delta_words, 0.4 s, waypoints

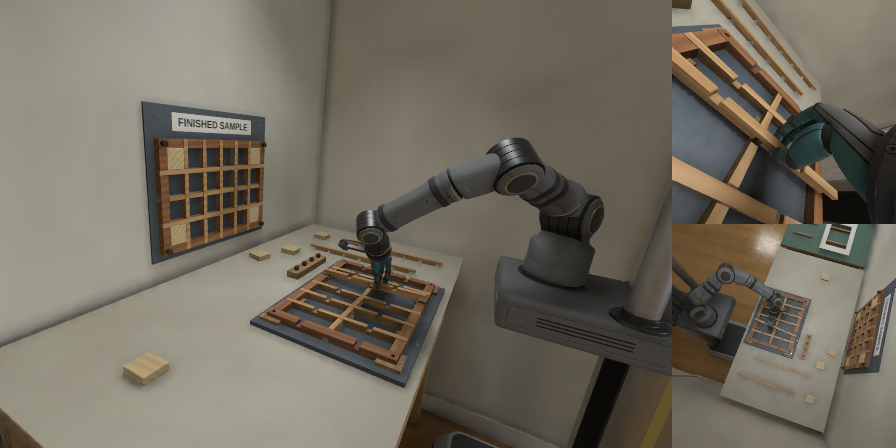R 157 387 827, 6 100 1, 56 -4 83, 7, tips 13 29 104, 21 48 105, 6 49 105. Base. Camera 1236, 2 27 96, 100 -9 0

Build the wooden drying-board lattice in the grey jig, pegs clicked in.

R left 1 down 7 away 1 ccw 9 tipright 1 close 7t502515494i498492497m499493497 B500500500
